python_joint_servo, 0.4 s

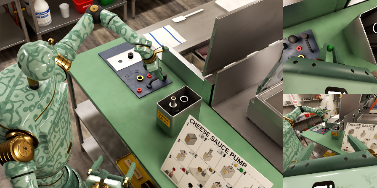R joints 43 46 8 109 -91 103 -72, 436 -248 351, 17 97 -19, 98 -16 11, 110. L joints -35 114 36 110 -116 70 31, 515 407 162, 41 8 -91, 17 -98 -1, 20. Torso joints 328. Base. Camera 641 -960 1450, -11 69 -72, 99 15 -1
right.servo_j([0.751, 0.795, 0.141, 1.894, -1.596, 1.806, -1.252])
right.gripper.move(0.110)
left.servo_j([-0.619, 1.981, 0.635, 1.916, -2.016, 1.222, 0.548])
left.gripper.move(0.020)
torso.move(0.328)
base.move(0.000, 0.000, 0.000)

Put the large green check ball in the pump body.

right.servo_j([0.751, 0.795, 0.141, 1.893, -1.596, 1.807, -1.252])
left.servo_j([-0.733, 2.236, 0.779, 1.713, -1.748, 1.137, 0.332])
left.gripper.move(0.000)
